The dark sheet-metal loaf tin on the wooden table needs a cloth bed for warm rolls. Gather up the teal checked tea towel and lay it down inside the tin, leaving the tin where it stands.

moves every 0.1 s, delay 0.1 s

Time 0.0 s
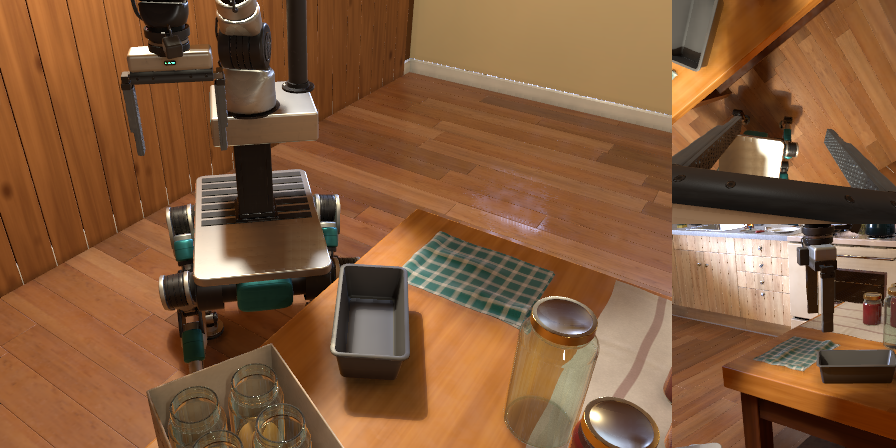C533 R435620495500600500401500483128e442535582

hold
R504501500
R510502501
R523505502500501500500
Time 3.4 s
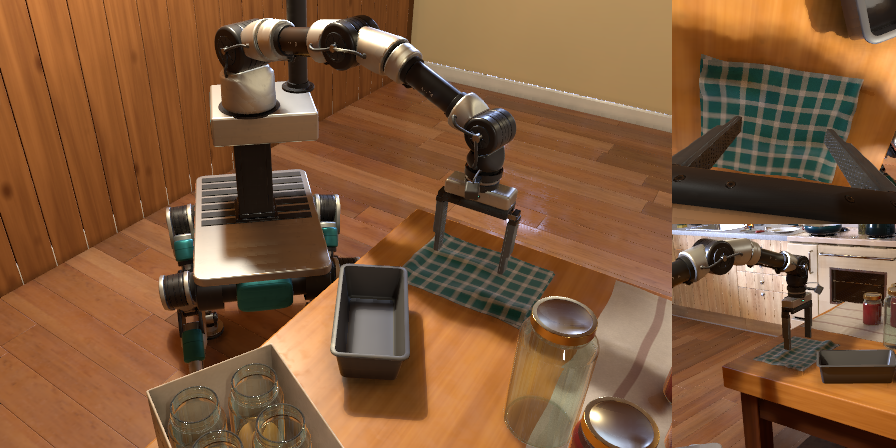C533 R571687506500600501417499555128e510594565

hold
hold
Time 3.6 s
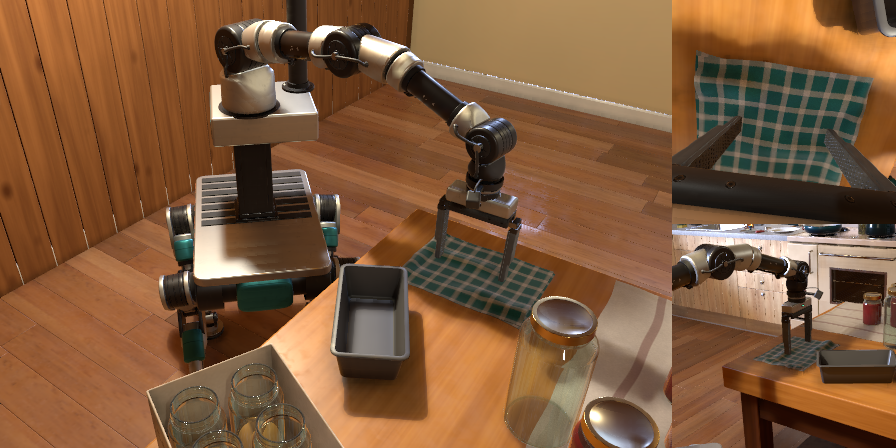C533 R572691506500600500417500555128e511597565

hold
hold
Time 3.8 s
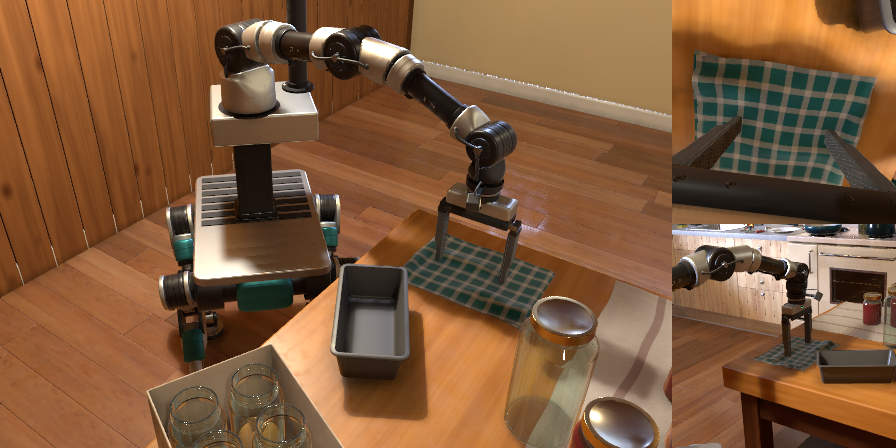C533 R572692506500600500417500555128e511598565

R501501500
R502503500
R502506501
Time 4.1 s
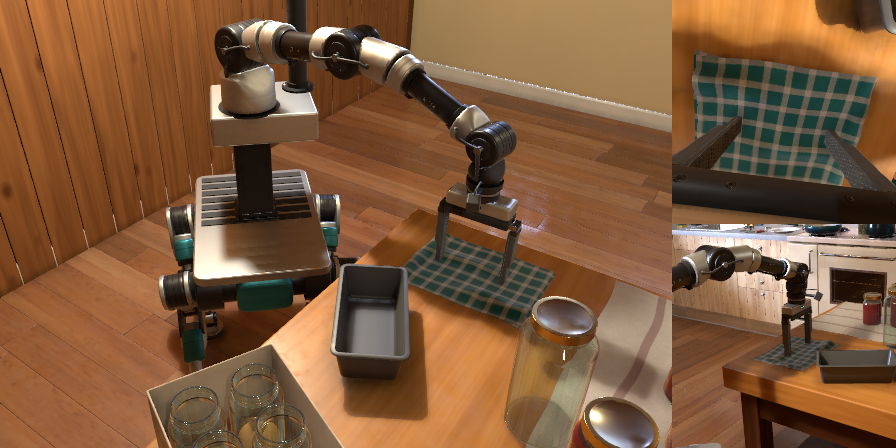C533 R572692506500600500417500555128e511598565

R502507501500500499500
R502508501
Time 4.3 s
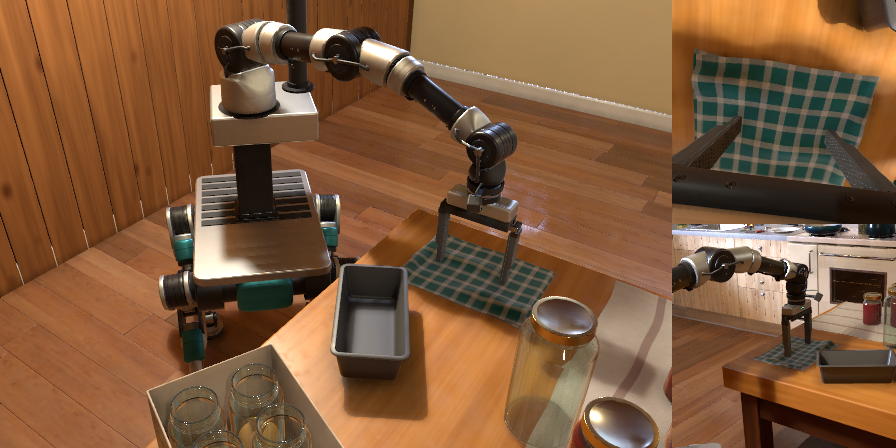C533 R573693506500600500417500555128e511599565

R501507501
R500508500
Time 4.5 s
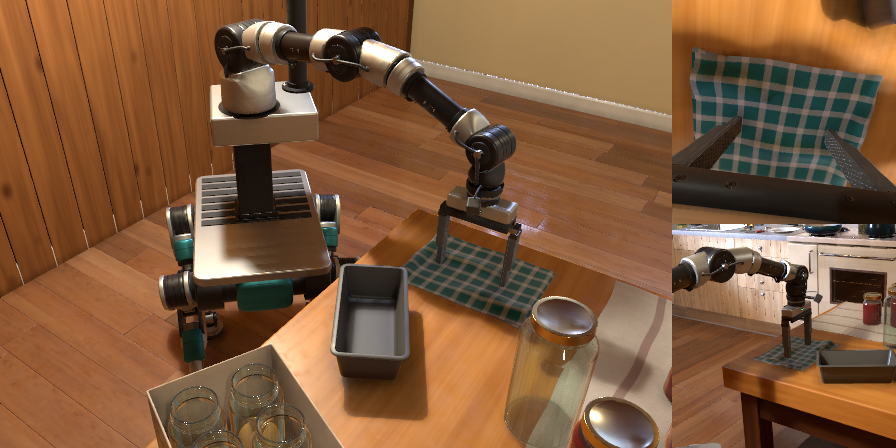C533 R573694506501600500417501555128e511599565

R500507500
R500508500
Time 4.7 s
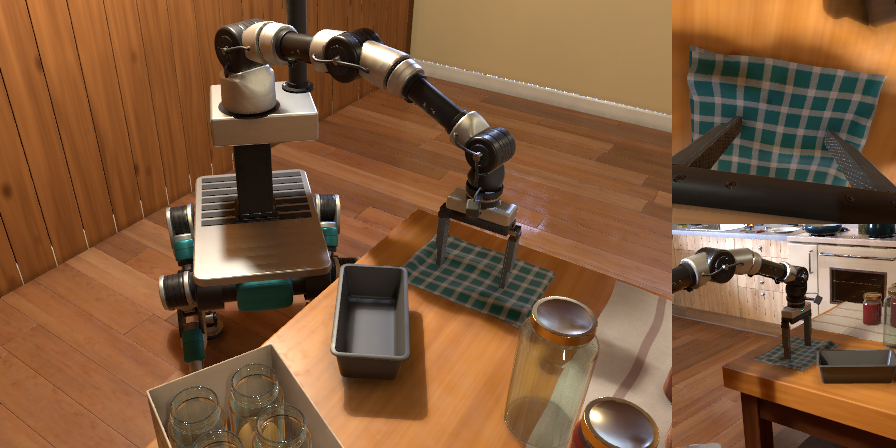C533 R573695507501600500417501555128e511599565

R500507500
R500509500
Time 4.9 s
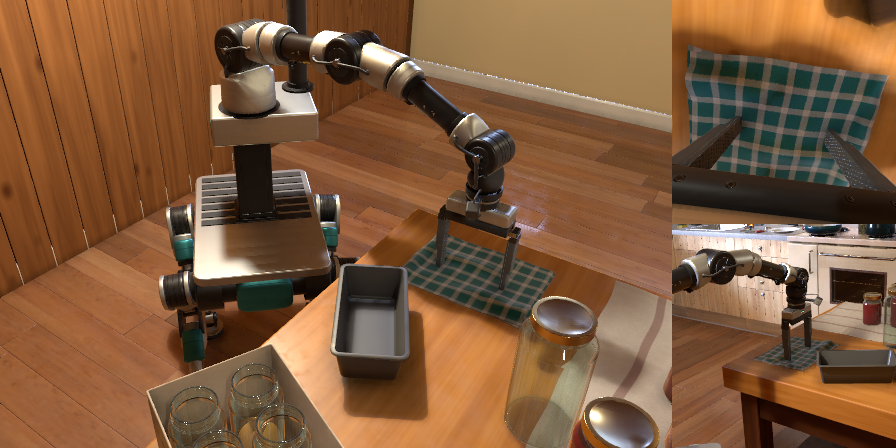C533 R573696506501600500417500555128e511600565

R500500500
hold
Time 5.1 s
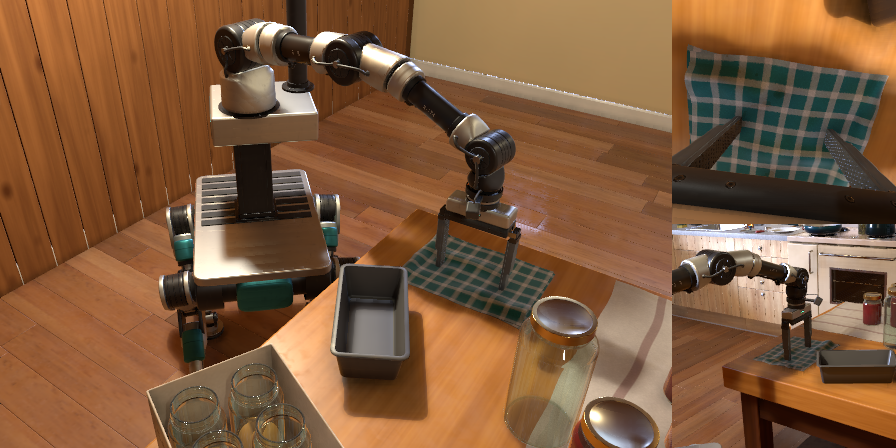C533 R573696506500600500417500555128e511601565

hold
hold
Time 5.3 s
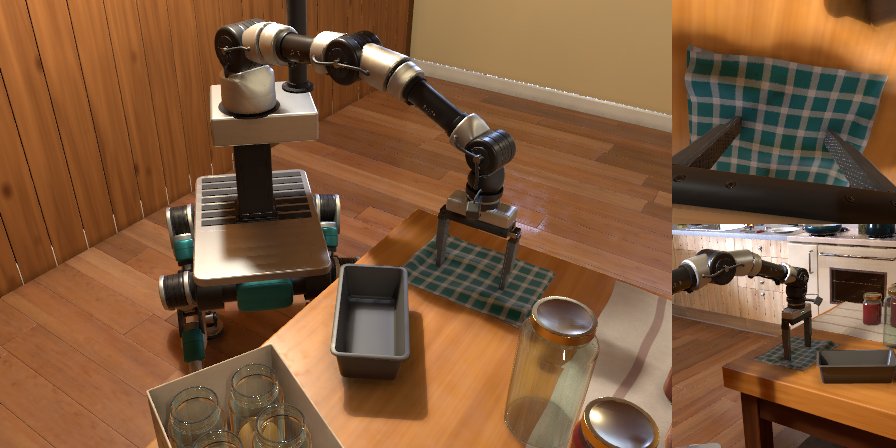C533 R573696506500600500417500555128e511601565

hold
hold
hold
